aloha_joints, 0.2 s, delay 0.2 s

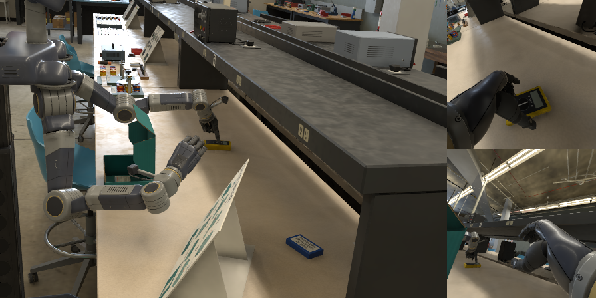R joints 76 27 -39 81 126 -81 -59, 467 -312 1092, 46 85 -25, 41 5 91, 52, tips 15 13 124, 21 80 125, 4 80 125, -12 81 121, -27 82 109. L joints 8 63 -27 34 -12 -71 96, 752 295 931, 37 -10 -92, -24 -97 1, 68, tips 15 10 124, 15 -103 125, 6 -43 74, -10 -41 66, -22 -39 60. Torso joints 606. Base. Camera 111 -1727 1623, 30 90 -33, 95 -29 7
[0.137, 1.107, -0.472, 0.599, -0.204, -1.246, 1.668, 0.71, 0.015, 0.010, 0.124, 0.015, -0.103, 0.125, 0.006, -0.043, 0.074, -0.010, -0.041, 0.066, -0.022, -0.039, 0.060, 1.325, 0.475, -0.674, 1.422, 2.197, -1.420, -1.030, 0.54, 0.015, 0.013, 0.124, 0.021, 0.080, 0.125, 0.004, 0.080, 0.125, -0.012, 0.081, 0.121, -0.027, 0.082, 0.109, 0.606, 0.000, 0.000, 0.000]

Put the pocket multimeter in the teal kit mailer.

[0.135, 1.105, -0.472, 0.591, -0.206, -1.239, 1.673, 0.61, 0.015, -0.001, 0.125, 0.015, -0.095, 0.126, 0.006, -0.044, 0.074, -0.010, -0.041, 0.066, -0.021, -0.039, 0.059, 1.325, 0.475, -0.674, 1.422, 2.198, -1.419, -1.030, 0.54, 0.015, 0.013, 0.124, 0.021, 0.080, 0.125, 0.004, 0.080, 0.125, -0.012, 0.081, 0.121, -0.027, 0.083, 0.109, 0.606, 0.000, 0.000, 0.000]
